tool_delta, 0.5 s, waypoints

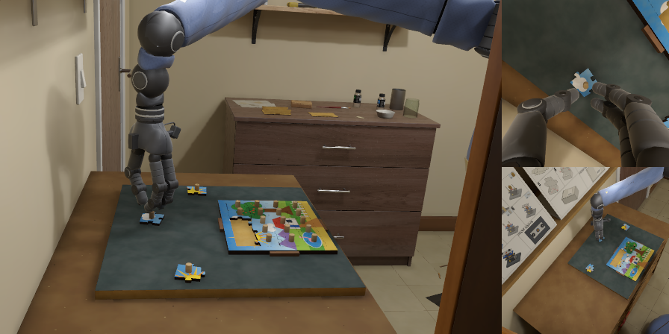R -195 438 1104, 0 100 -1, 75 0 -66, 21, tips 0 -23 176, 15 21 178, -15 21 178. Base. Camera 510, 2 30 95, 100 -7 0

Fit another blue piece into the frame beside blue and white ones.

R500499521500500500484t500508500i500491500m500493500 B500500500
